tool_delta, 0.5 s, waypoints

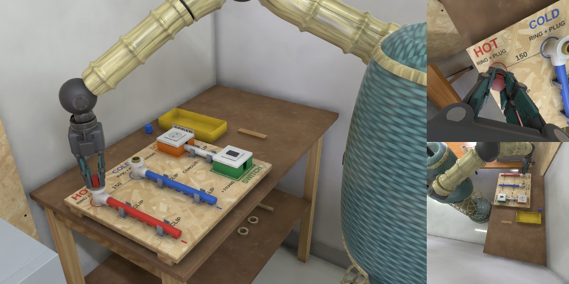R -331 621 906, 0 100 0, 97 0 23, 21. Base. Camera 739, -2 50 87, 100 3 0

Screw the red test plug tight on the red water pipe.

R500500500500500571490 B500500500
